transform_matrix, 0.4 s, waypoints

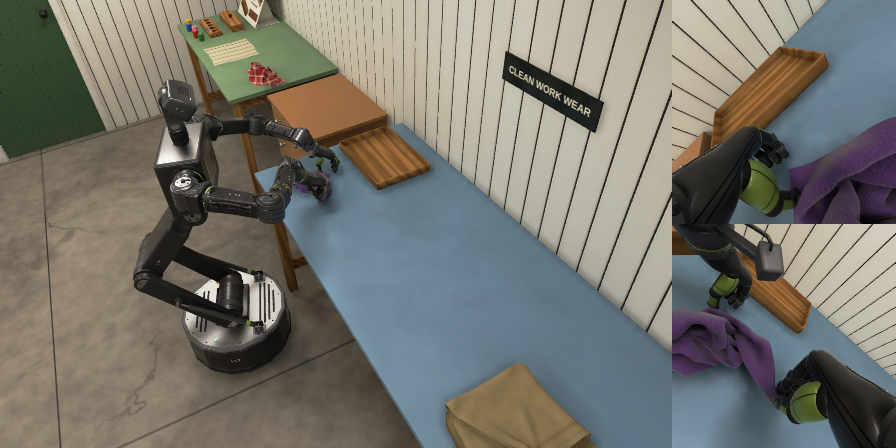R 492 -12 76, 1 0 -100, 95 33 1, 0, tips 14 40 124, 22 50 126, 3 49 125, -13 47 122, -28 49 110. L 553 212 26, -4 0 -100, -98 -19 4, 43, tips 15 -18 124, 21 -76 125, 4 -76 125, -13 -77 122, -28 -79 109. Base. Camera 504 -1697 1419, 2 74 -67, 99 -11 -9
right matrix: -0.327 0.945 0.008 0.492 0.945 0.327 0.002 -0.012 -0.001 0.008 -1.000 0.076; gripper: 0.000; thumb: 0.014 0.040 0.124; index: 0.022 0.050 0.126; middle: 0.003 0.049 0.125; ring: -0.013 0.047 0.122; little: -0.028 0.049 0.110
left matrix: 0.190 -0.981 -0.037 0.553 -0.982 -0.190 0.005 0.212 -0.012 0.035 -0.999 0.026; gripper: 0.043; thumb: 0.015 -0.018 0.124; index: 0.021 -0.076 0.125; middle: 0.004 -0.076 0.125; ring: -0.013 -0.077 0.122; little: -0.028 -0.079 0.109
base: 0.000 0.000 0.000

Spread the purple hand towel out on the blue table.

right thumb: 0.019 0.071 0.108; index: 0.019 0.031 0.116; middle: 0.005 0.040 0.120
left matrix: 0.190 -0.981 -0.037 0.553 -0.982 -0.190 0.004 0.212 -0.011 0.035 -0.999 0.018; gripper: 0.044; little: -0.028 -0.078 0.109
